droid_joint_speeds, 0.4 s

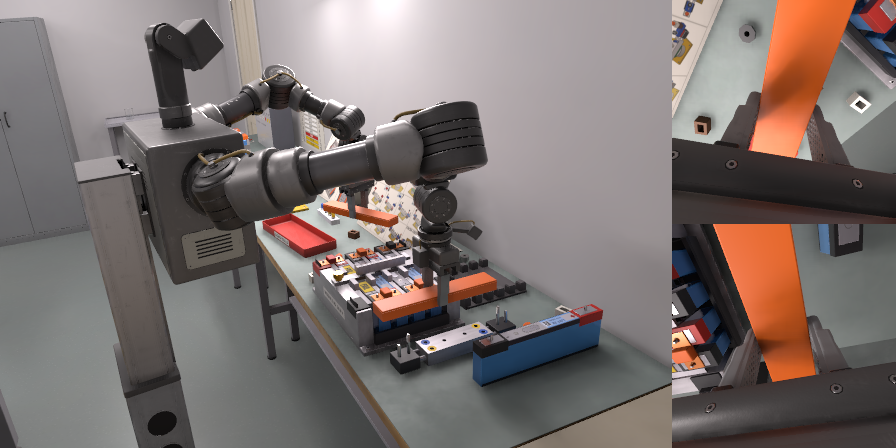R joints 111 45 -125 119 -66 4 -15, 457 -325 172, 0 0 -100, -10 -100 0, 45. L joints 108 21 -130 87 -57 19 -96, 587 232 169, 0 -1 -100, -95 -31 0, 45. Torso joints 839. Base. Camera -150 -1124 726, 41 84 -36, 88 -46 -8

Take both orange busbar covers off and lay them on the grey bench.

[0.09, 0.63, -0.22, -0.26, -0.07, -0.04, -0.87, 0.72, -0.53, 0.10, 0.21, -0.57, -0.09, -0.18, -1.36, 0.72, -0.008, 0.000, 0.000, 0.000]
